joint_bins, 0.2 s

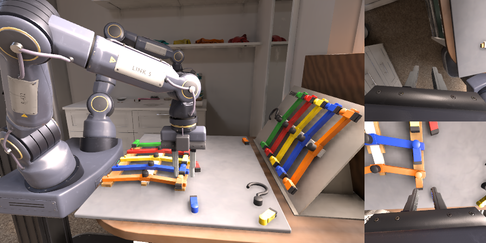R joints 17 33 34 95 -41 68 -60, 483 -194 904, 0 0 -100, 100 4 0, 31. L joints 21 7 -4 94 -19 71 -39, 380 430 984, 0 0 -100, -34 -94 0, 30. Torso joints 447. Base. Camera 544 -708 1190, -12 95 -27, 99 12 -2

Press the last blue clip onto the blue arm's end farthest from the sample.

140 133 127 112 126 132 96 72 128 128 128 128 128 128 128 69 128 128 128 128
